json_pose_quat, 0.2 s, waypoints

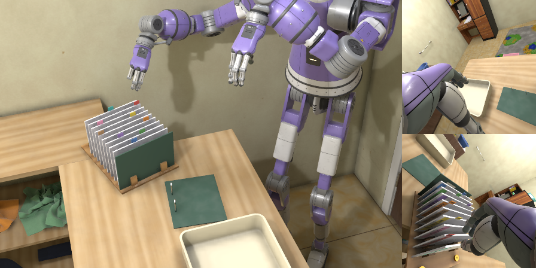R 376 -535 225, 30 -26 -92, 87 46 15, 13, tips 15 33 124, 23 61 125, 7 61 125, -10 40 67. L 480 -66 476, 0 0 -100, -100 0 0, 96, tips 15 12 123, 21 -106 124, 4 -106 125, -13 -107 122. Base. Camera 1766 554 1378, -67 -40 -62, -49 87 -4
{"right": {"position": [0.376, -0.535, 0.225], "rotation": [0.198, 0.518, 0.832, -0.032], "gripper": 0.013, "thumb": [0.015, 0.033, 0.124], "index": [0.023, 0.061, 0.125], "middle": [0.007, 0.061, 0.125], "ring": [-0.010, 0.040, 0.067]}, "left": {"position": [0.480, -0.066, 0.476], "rotation": [0.001, 0.708, -0.707, 0.002], "gripper": 0.096, "thumb": [0.015, 0.012, 0.123], "index": [0.021, -0.106, 0.124], "middle": [0.004, -0.106, 0.125], "ring": [-0.013, -0.107, 0.122]}, "base": [0.000, 0.000, 0.000]}

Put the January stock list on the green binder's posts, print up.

{"right": {"position": [0.386, -0.530, 0.221], "rotation": [0.201, 0.390, 0.898, -0.041], "thumb": [0.015, 0.032, 0.124], "ring": [-0.010, 0.040, 0.066]}, "left": {"position": [0.480, -0.066, 0.475]}}
